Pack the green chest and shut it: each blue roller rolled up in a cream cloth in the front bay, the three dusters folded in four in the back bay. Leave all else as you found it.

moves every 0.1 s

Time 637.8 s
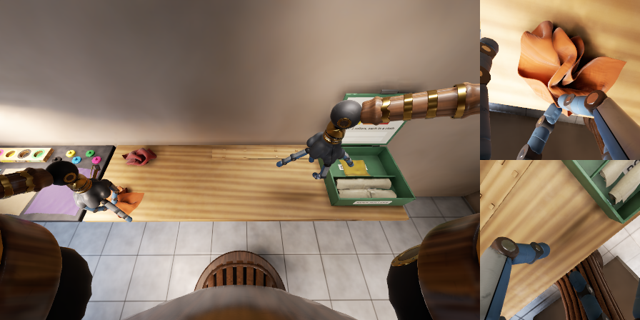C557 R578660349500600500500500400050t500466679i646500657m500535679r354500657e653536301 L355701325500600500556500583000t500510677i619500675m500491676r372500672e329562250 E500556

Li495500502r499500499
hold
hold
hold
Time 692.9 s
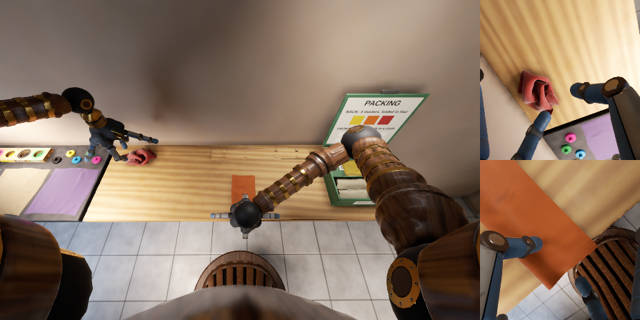C557 R507707312501596528499528404077t500452679i644500660m500549679r356500660e595609337 L371666373500600500534500406050t500535679i645500659m500466679r356500660e337553283 E500556

R501505495504500500500t500505500m500495500
R501506497503500500500t500504500
R501507499t500504500m500496500
R501508499t500501500i502500498m500499500
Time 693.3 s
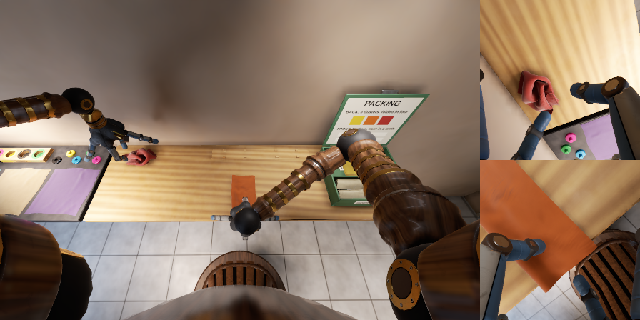C557 R507710311501595532499532405067t500457679i644500659m500544679r356500660e593611337 L371666373500600500534500406050t500535679i645500659m500466679r356500660e337553283 E500556

R501509499t500501500i501500499m500499500r499500499
R501507499i502500498r498500498
R501505499t500501500i502500498m500499500r499500499
R501503500i501500499
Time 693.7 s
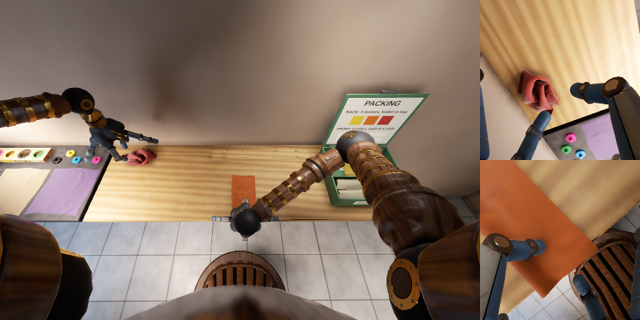C557 R507713311501595532499532405066t500458679i643500661m500543679r357500661e593613336 L371666373500600500534500406050t500535679i645500659m500466679r356500660e337553283 E500556

R501501502t500501500i503500497m500498500r497500497
R501499505i503500497m500499500r497500497
R501499507i503500498r498500498
R501499508i504500496m500499500r496500497
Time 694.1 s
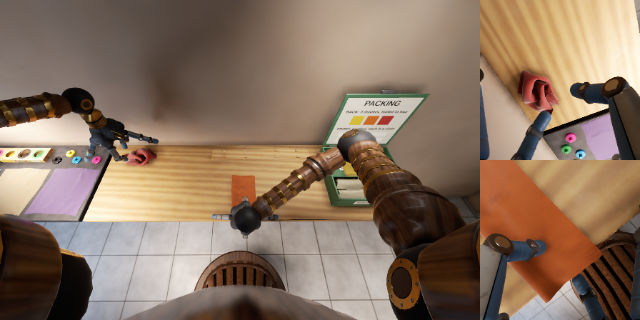C557 R507713314501595532499532405064t500459679i643500660m500542679r358500661e594612336 L371666373500600500534500406050t500535679i645500659m500466679r356500660e337553283 E500556

R501499507i503500498r497500497
R501499506i499500500r498500498
R500500505i501500499m500499500r498500498
R500499503497499500500t500501500i499500500r499500500
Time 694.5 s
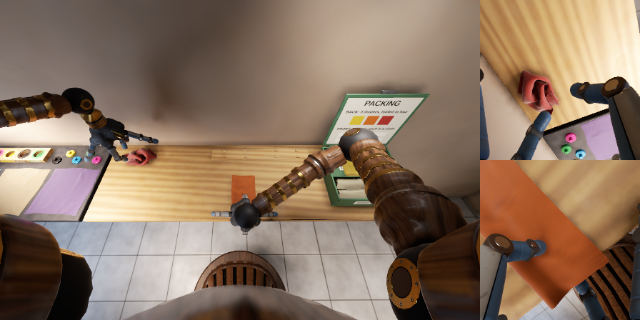C557 R507713316501595531499531405063t500459679i641500662m500541679r355500659e594611337 L371666372500600500534500406050t500535679i645500659m500466679r356500660e337553283 E500556

R501498501495500500500r501500501
R502497501494500500500i503500498r503500502
R501497501493500500500i505500496r499500499
R500497501493500501500r495500496
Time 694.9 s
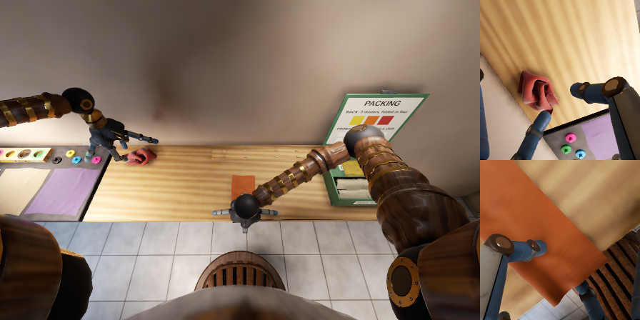C557 R507712317501598522500522402062t500460679i644500660m500541678r359500662e597608337 L371666372500600500534500406050t500535679i645500659m500466679r356500660e337553283 E500556

R501497501494500501500i503500497r495500496e505490503
R501496501495500500500i502500498r497500497
R501496501495500500500
R501498501495500500500r499500499
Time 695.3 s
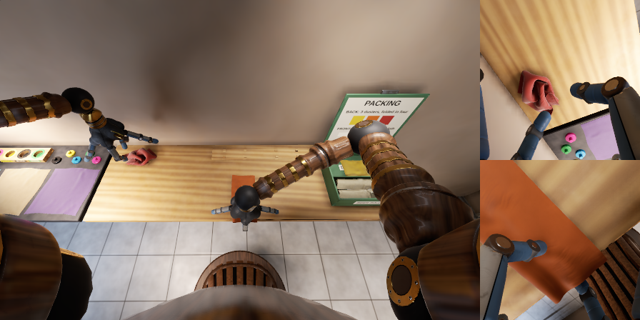C557 R507711317501599514500514401062t500460679i646500658m500541679r357500660e599604338 L371666372500600500534500406050t500535679i645500659m500466679r356500660e337552283 E500556

R501498501495500500500r496500497
R500498501495500500500
R501498502496500500500r498500498
R501498503497500501500
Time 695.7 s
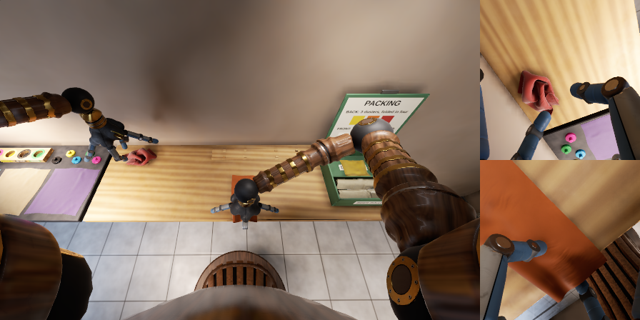C557 R507710318501600507500507400062t500460679i646500658m500541679r354500657e600602338 L371666372500600500534500406050t500535679i645500659m500466679r356500660e337552282 E500556

R501498503497500501500
R501499503497500500500
R501499503
R501499503498500500500
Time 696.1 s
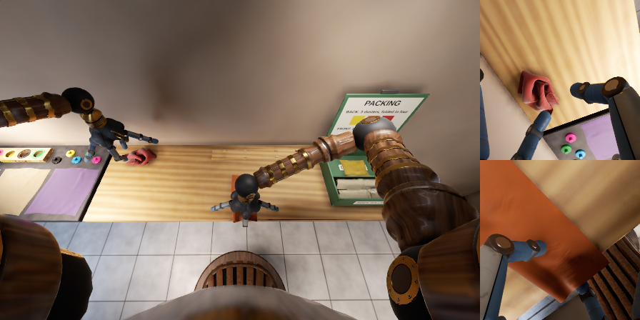C557 R507710320500600503500503400062t500460679i646500658m500541679r354500657e601601338 L371666372500600500534500406050t500535679i645500659m500466679r356500660e337552282 E500556

R501499503498500500500
hold
hold
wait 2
R501499498t500504499i498500502m500493498r503500502
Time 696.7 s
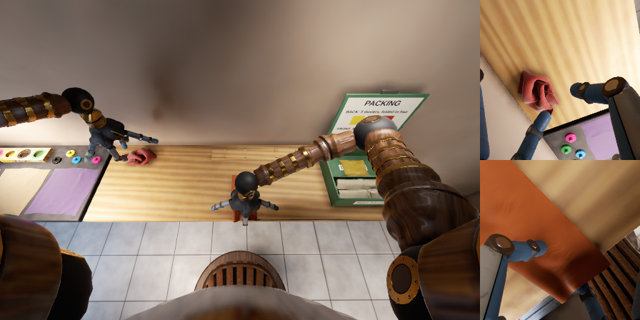C557 R507710321500600502500502400062t500460679i646500658m500541679r354500657e601600339 L371666372500600500534500406050t500535679i645500659m500466679r356500660e337552282 E500556

R501499497t500502500i500500499m500498500r501500500
Rt500504500i500500499m500496500r499500499
R501500497t500503501i501500499m500498501
Rt500504501m500497501
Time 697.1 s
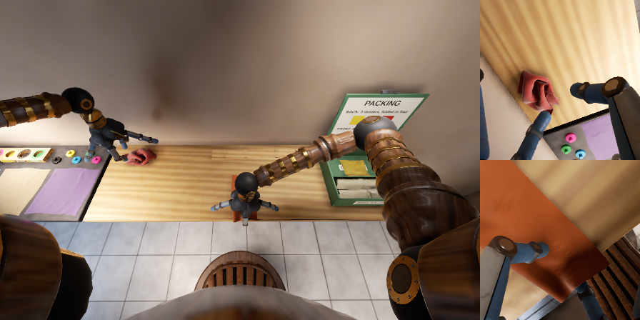C557 R507710320500600502500502400053t500464679i646500657m500537679r354500657e601601338 L371666372500600500534500406050t500535679i645500659m500466679r356500660e337552282 E500556

R501499497t500504500m500496500
R501499497t500505500m500495500
R501499497t500506500m500495500
R501500497t500505500m500495500
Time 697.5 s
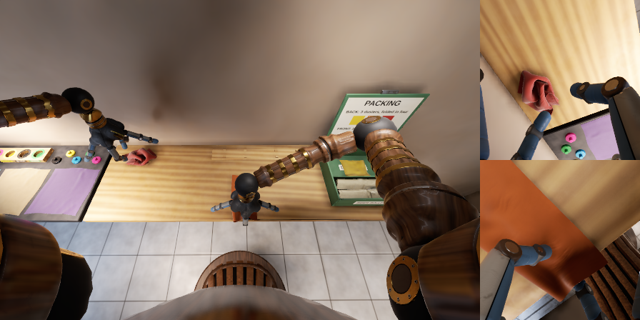C557 R507710319500600502500502400041t500471679i646500657m500532679r354500657e601601338 L371666372500600500534500406050t500535679i645500659m500466679r356500660e337552283 E500556

R501500497t500505500m500495500
R500499497t500506500m500495500
R500499497m500495500
Rt500505500m500495500
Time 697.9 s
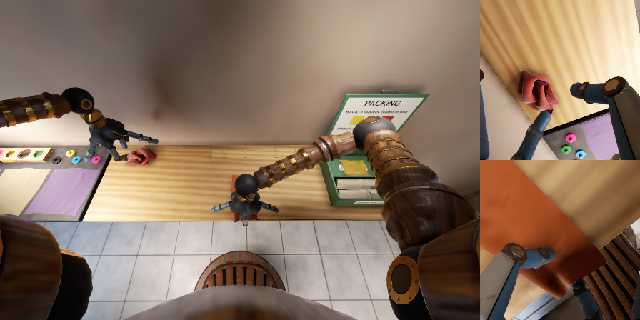C557 R507710318500600502500502400029t500477679i646500657m500526679r354500657e601601338 L371666372500600500534500406050t500535679i645500659m500466679r356500660e337552283 E500556

R501500497m500495500
Rt500505500m500495500
R501499498m500494500
R501499498t500505500m500494500
